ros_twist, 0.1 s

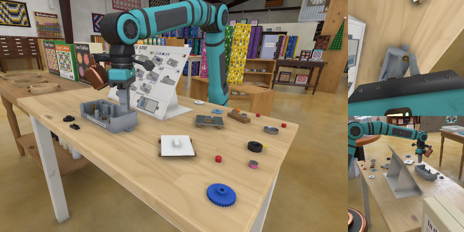R 818 -41 83, 0 1 -100, 85 52 1, 17. Base. Camera 1200 398 277, -78 -52 -36, -56 83 4

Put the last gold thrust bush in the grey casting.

twist: {linear: {x: -0.002, y: -0.053, z: -0.027}, angular: {x: -0.01, y: 0.02, z: -0.07}}
gripper: {position: 0.000}
cmd_vel: {linear: {x: 0.000, y: 0.000}, angular: {z: 0.00}}
